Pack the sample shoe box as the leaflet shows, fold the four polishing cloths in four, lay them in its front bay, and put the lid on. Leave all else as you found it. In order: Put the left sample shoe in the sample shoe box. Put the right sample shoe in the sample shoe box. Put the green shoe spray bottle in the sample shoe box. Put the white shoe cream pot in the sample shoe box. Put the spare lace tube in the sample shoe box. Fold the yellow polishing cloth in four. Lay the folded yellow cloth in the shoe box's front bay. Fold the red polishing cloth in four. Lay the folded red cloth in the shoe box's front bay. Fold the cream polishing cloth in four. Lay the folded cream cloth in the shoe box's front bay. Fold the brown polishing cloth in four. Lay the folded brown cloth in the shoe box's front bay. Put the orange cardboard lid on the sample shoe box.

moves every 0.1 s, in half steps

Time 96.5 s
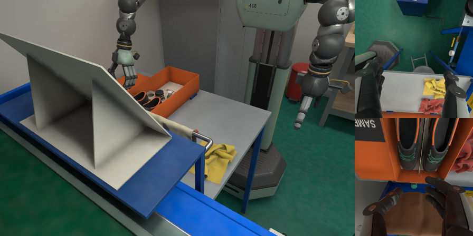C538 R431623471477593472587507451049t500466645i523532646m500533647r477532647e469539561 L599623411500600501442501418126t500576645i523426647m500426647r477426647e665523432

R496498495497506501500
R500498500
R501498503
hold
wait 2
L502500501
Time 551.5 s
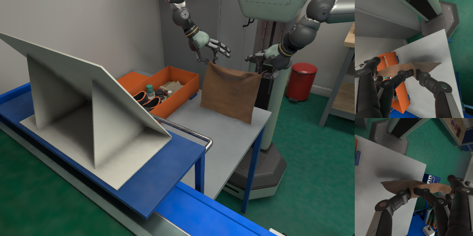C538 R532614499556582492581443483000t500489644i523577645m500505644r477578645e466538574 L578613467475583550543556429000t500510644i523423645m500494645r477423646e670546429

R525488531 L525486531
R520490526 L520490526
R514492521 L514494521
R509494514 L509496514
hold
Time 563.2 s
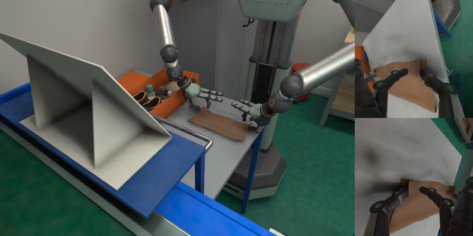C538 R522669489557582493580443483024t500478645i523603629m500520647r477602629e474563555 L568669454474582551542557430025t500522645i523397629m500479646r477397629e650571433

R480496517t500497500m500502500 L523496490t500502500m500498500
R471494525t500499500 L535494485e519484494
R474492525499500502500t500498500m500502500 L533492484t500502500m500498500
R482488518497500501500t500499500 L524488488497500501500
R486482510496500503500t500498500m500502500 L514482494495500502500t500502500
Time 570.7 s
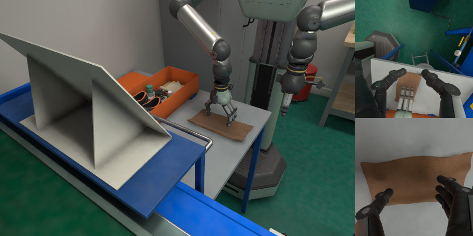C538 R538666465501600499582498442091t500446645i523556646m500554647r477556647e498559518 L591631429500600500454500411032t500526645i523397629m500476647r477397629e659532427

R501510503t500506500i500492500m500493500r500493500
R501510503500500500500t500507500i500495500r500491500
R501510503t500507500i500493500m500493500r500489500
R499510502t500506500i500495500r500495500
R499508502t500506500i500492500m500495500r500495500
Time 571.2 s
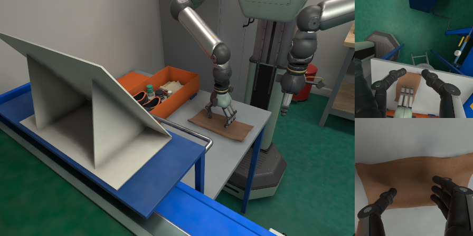C538 R538669465501600499582499442074t500454645i523546646m500545647r477544647e499561518 L591631429500600500454500411032t500526645i523397629m500476647r477397629e659532427

R501508503t500506500i500495500m500495500r500495500e508502493
R501508503t500507500i500495500m500495500e508502493
Rt500504500i500495500m500495500r500495500e505502496
R498502504t500504500i500495500m500495500r500496500
Rt500501500i500499500m500499500r500499500
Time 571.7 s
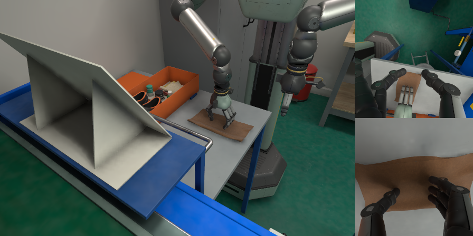C538 R538671464501600499582499442060t500461645i523539646m500538647r477538647e500562518 L591631428500600500454500411032t500526645i523397629m500476647r477397629e659532427

Rt500506499i500498500m500498500r500497500
Rt500500499i500499500m500499500r500499500
Rt500504499i500498500m500498500r500498500
Rt500499500r500499500
Rr500500499
Rr500500499
Rr500501500
R501500503
R501502503
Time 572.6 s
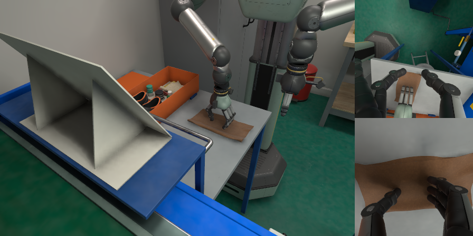C538 R538672465501600499582499442056t500463645i523536646m500536647r477536646e500562518 L591631429500600500454500411032t500526645i523397629m500476647r477397629e659532427

R500504504
R498504504
R499506502
R501506503r500499500
R500506504
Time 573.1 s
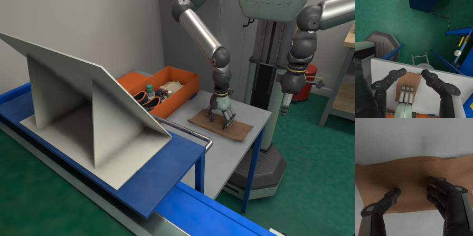C538 R538673465501600499582498442056t500462645i523536646m500536646r477536646e500563518 L591630429500600500454500411032t500526645i523397629m500476647r477397629e659532427

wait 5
Rt500502500i500499500m500499500r500499500
Rt500507499i500497500m500497500r500496500
R500504504t500512498i500494499m500494499r500494499
Rt500514497i500493499m500493499r500493499
R498504504t500512498i500492499m500492499r500493499
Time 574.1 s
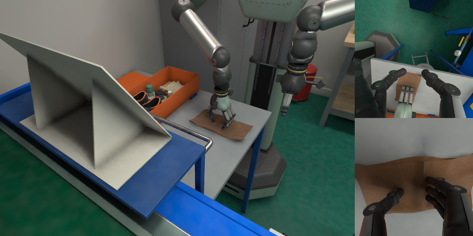C538 R539673464501600499582498442042t500471643i523532645m500531646r477531646e500563518 L591631428500600500454500411032t500526645i523397629m500476647r477397629e659532427

R498504504t500506499i500494500r500494500
Rt500502501i500496501m500496501
R499504506502500501500t500499502
R497506505
Rt500498501r500499501
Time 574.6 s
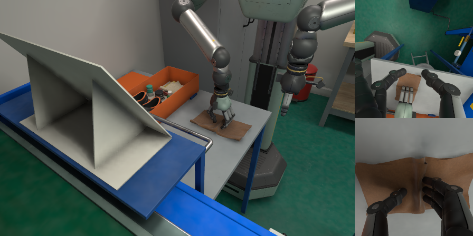C538 R539673464502600499582498442032t500476644i523526646m500526646r477526646e501563517 L591630429500600500454500411032t500526645i523397629m500476647r477397629e659532427

R497506505
Rt500495501i500501501m500502501r500502501
Rt500492502i500504501m500504501r500504501
R497506505t500492501m500505500r500505500
Rt500492501i500505501m500505501r500505501
R500506504t500493501m500505501r500505501
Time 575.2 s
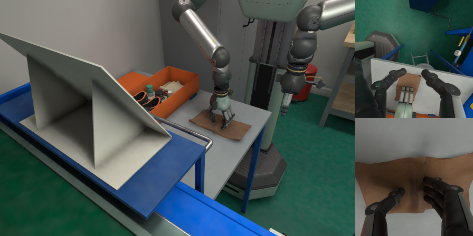C538 R538673464501600499582498442041t500471644i523528646m500529646r477529646e501563517 L591630429500600500454500411032t500526645i523397629m500476647r477397629e659532427

R500504504t500493501i500505501
Rm500504500r500504500
Rt500500501i500501500m500501500r500499500
Rt500504500i500498500m500498500r500497500
Rt500510498i500495499m500494499r500494499
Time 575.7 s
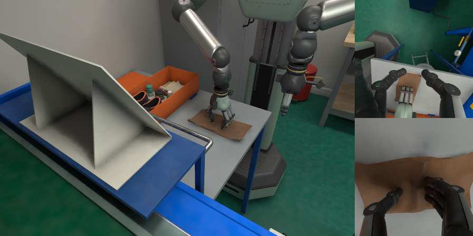C538 R538673464501600499582499442046t500467645i523530646m500531646r477530647e501563517 L591631429500600500454500411032t500526645i523397629m500476647r477397629e659532427

Rt500514497i500493499m500492499r500493499
Rt500513497i500493499m500493499r500493499
Ri500494499m500494499r500494499
R499504506t500504500i500496500m500496500r500496500
Rt500500501
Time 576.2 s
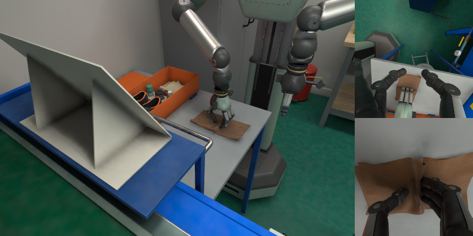C538 R538673464501600499582498442023t500481642i523522645m500522645r477522645e501563517 L591631429500600500454500411032t500526645i523397629m500476647r477397629e659532427

R499504506t500498501i500499501m500499501
R498506504t500498501i500499501r500499501
Rt500498501
R497506505t500497501i500500501r500500501
Ri500501501m500501501
R497506505t500496501i500502501m500503501r500503501
Rt500494501i500504501m500505501r500504501
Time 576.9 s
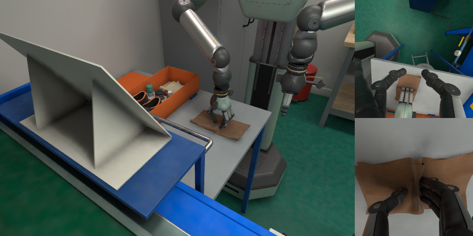C538 R539673464501600499582498442025t500478644i523521646m500521646r477521646e501563517 L591631429500600500454500411032t500526645i523397629m500476647r477397629e659532427

Ri500505501r500505501
Rt500494501i500505501m500505501r500505501
R500504504i500505501m500505501r500505501
Rt500497502i500503501m500503501r500503501
Rt500499501m500501501r500501501
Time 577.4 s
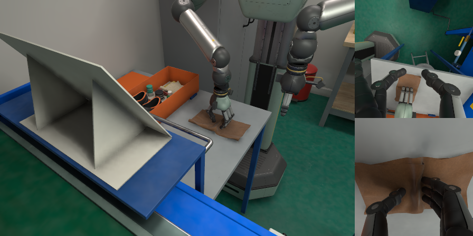C538 R538673464501600499582499442034t500473644i523524646m500524646r477524646e501563518 L591631429500600500454500411032t500526645i523397629m500476647r477397629e659532427

Rt500505499i500498500m500497500r500497500
Rt500510497i500495499m500494499r500494499
Rt500511497i500494499
Rt500506498
Rt500501500i500498500
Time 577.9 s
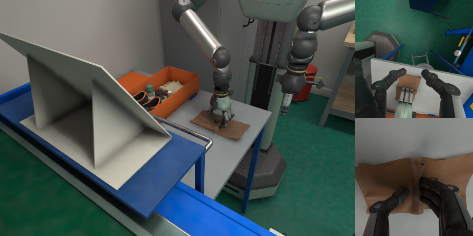C538 R539673464501600499582498442019t500482642i523519645m500519645r477519646e501563517 L591631428500600500454500411032t500526645i523397629m500476647r477397629e659532427

Rt500498501
Rt500497502i500500501m500500501
Rr500500501
Ri500501501
Rt500501500i500499500m500499500r500498500
R496504507t500505498i500496499m500496499r500496499
Rt500508498i500495499m500495499r500494499
R496504507t500508498i500495499m500495499r500495499
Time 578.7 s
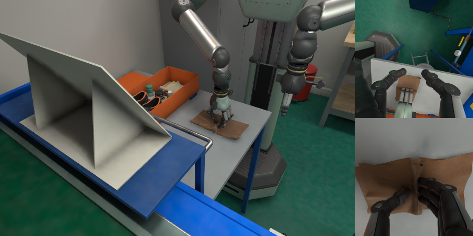C538 R538673465501600499582499442012t500485642i523516645m500515645r477515645e500563518 L591631429500600500454500411032t500526645i523397629m500476647r477397629e659532427

R496502507r500496499
R496502507t500505499i500496500m500496500r500497500
Rr500497500
R497504505t500503499i500497500m500497500r500497500
R495504506t500503500i500497500m500497500r500497500
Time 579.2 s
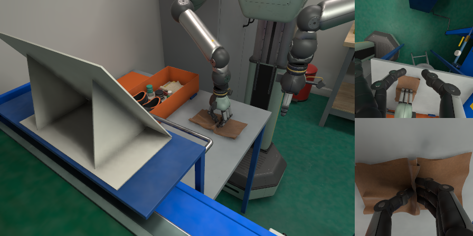C538 R538673465501600499582498442003t500491641i523511645m500511645r477511645e500563518 L591630429500600500454500411032t500526645i523397629m500476647r477397629e659532427

Rr500497500
R495502506t500503500i500498500m500497500
R495504506t500504499i500498500r500498500
R495504506i500497500m500496500r500498500
R496504507r500497500
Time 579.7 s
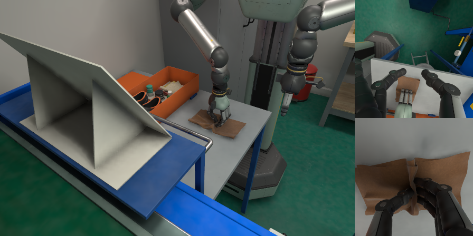C538 R537673466501600499582498442001t500492642i523508645m500511645r477508645e499563519 L591630429500600500454500411032t500526645i523397629m500476647r477397629e659532427

R496504507t500504498m500495499
R496504507t500505498i500498499r500497499
R495504506i500498499m500495499
hold
R496502507i500498500
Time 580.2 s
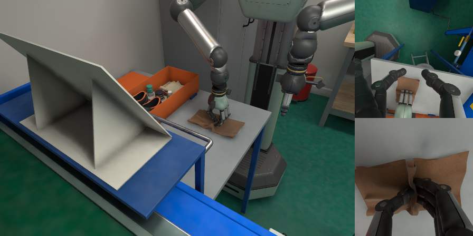C538 R536673466501600499582498442001t500492642i523508645m500510646r477507645e499563519 L591631429500600500454500411032t500526645i523397629m500476647r477397629e659532427

hold
R498504504
hold
Rt500506498
hold
hold
hold
R498502504t500505498
Rr500498500
R500500504t500504499
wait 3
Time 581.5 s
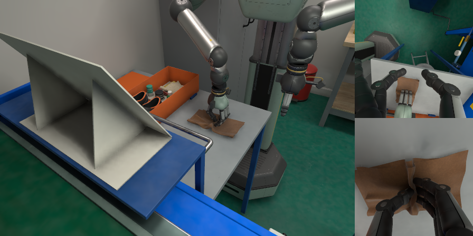C538 R536673466501600499582499442001t500492643i523507645m500510646r477507645e499563519 L591631429500600500454500411032t500526645i523397629m500476647r477397629e659532427

hold
R498500504
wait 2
R500492504
R500486504
R501476503
R499470502
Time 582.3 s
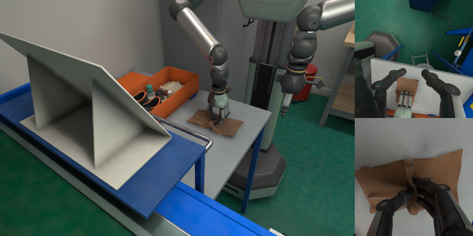C538 R536670466501600499582499442001t500492643i523507645m500511646r477506645e498561519 L591631428500600500454500411032t500526645i523397629m500476647r477397629e659532427

R499464502
R500460504
R500460504
R501460503
R500460504502502501500
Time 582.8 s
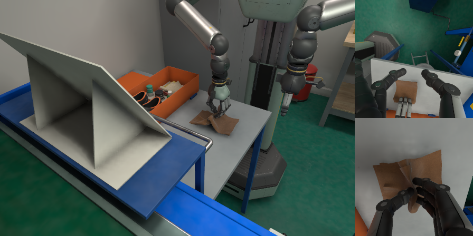C538 R536660467501600499582499442001t500492643i523506645m500511646r477506645e495556520 L591631429500600500454500411032t500526645i523397629m500476647r477397629e659532427

R500460504
R500460504
R499460506e497474496
R501460507e498462495
R500462509e499456493
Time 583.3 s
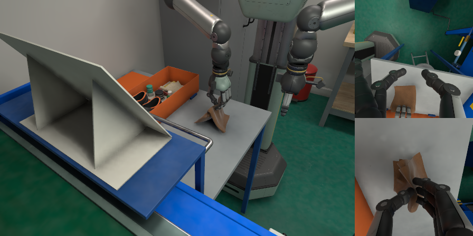C538 R536649467500600500581500442001t500492643i523506645m500511646r477506645e493548520 L591630429500600500454500411032t500526645i523397629m500476647r477397629e659532427

R501462512e496462498
R502460514e494472503
R501460516e493464505
R501464519e494456503
R501464521e498454504
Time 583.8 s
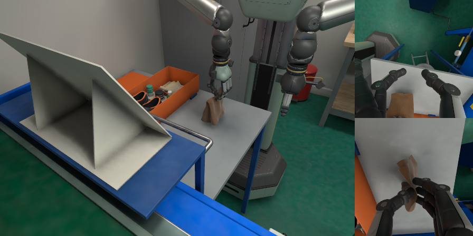C538 R536639471500600500581500442001t500492643i523506645m500511646r477506645e491537521 L591631429500600500454500411032t500526645i523397629m500476647r477397629e659532427

R501464521e497450505
R499468524
R498470526
R495474527
R493476526
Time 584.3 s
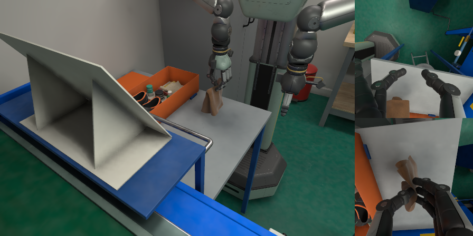C538 R536631476500600500581500442001t500492643i523506645m500511646r477506645e489528525 L591631429500600500454500411032t500526645i523397629m500476647r477397629e659531427

R496482521
R499486515
R499494511
hold
hold
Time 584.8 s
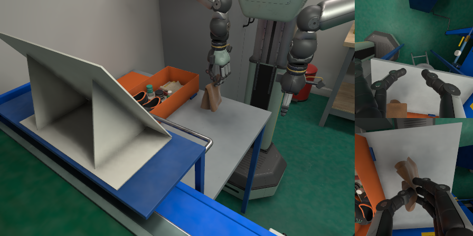C538 R535628479501600500581500442001t500492643i523506645m500511646r477506645e487527527 L591631429500600500454500411032t500526645i523397629m500476647r477397629e659531427

hold
hold
R501498503
hold
hold
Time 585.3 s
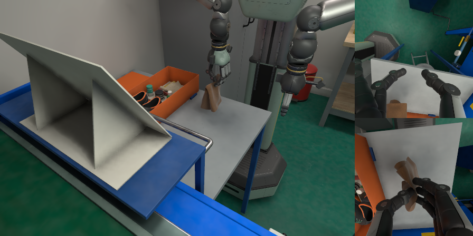C538 R535628479501600500581500442001t500492643i523506645m500511646r477506645e487527527 L591631429500600500454500411032t500526645i523397629m500476647r477397629e659531427

hold
hold
hold
hold
hold
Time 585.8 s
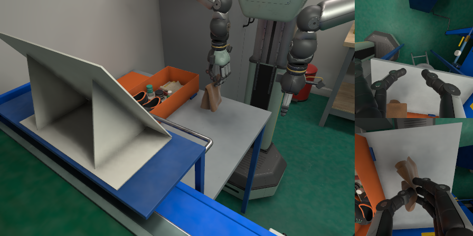C538 R535628479501600500581500442001t500492643i523506645m500511646r477506645e487527527 L591631429500600500454500411032t500526645i523397629m500476647r477397629e659531427

hold
hold
hold
hold
hold
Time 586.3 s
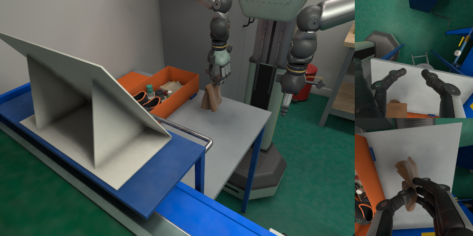C538 R535628479501600500581500442001t500492643i523506645m500511646r477506645e487527527 L591631429500600500454500411032t500526645i523397629m500476647r477397629e659531427

hold
hold
R496490507e501488503
R493482510e501472507
R488472514e497462514
R486464518e495464518
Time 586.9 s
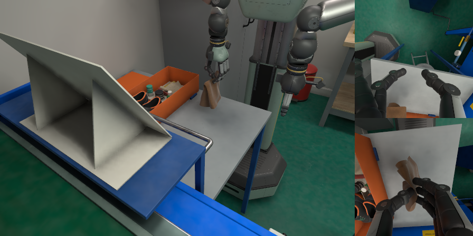C538 R533624481500600500581500442001t500492643i523506645m500511646r477506645e487521529 L591630428500600500454500411032t500526645i523397629m500476647r477397629e659532427

R483460520
R479458523
R478458525
R477462526
R478464525e493466530
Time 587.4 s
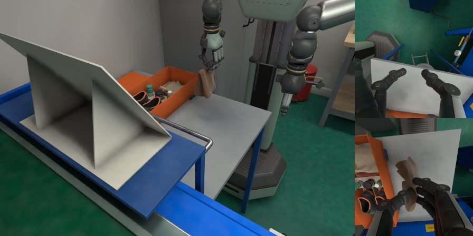C538 R527613487501600500581499442001t500492643i523506645m500511646r477506645e482514538 L591631429500600500454500411032t500526645i523397629m500476647r477397629e659532427

R480468526501498503500e499456529
R477472526e496468529
R477476526500500500500e489482535
R474482527
R474488529
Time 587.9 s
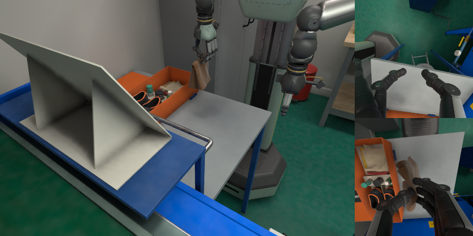C538 R521607493500600500581500442001t500492643i523506645m500511646r477506645e480507548 L591631429500600500454500411032t500526645i523397629m500476647r477397629e659532427

R474494529
R474498529
R473498531
R472498533
R469498533
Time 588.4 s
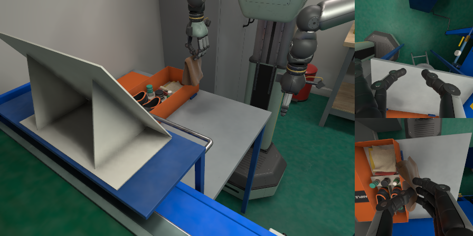C538 R513607501500600500582500442001t500492643i523506645m500511646r477506645e475508558 L591631429500600500454500411032t500526645i523397629m500476647r477397629e659532427

R468500535
R468500535e488504541
R468498535e492498541
R468498535e492504541
R468498535
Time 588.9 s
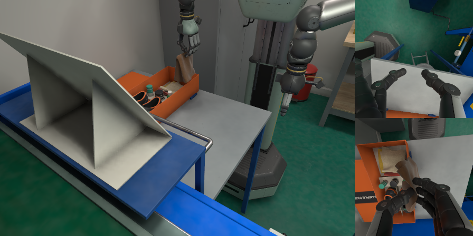C538 R504607511500600500582500442001t500492643i523506645m500511646r477506645e472509571 L591631429500600500454500411032t500526645i523397629m500476647r477397629e659532427

R469498533
R469498533
R471500534
R473500534
R473500534501500503500
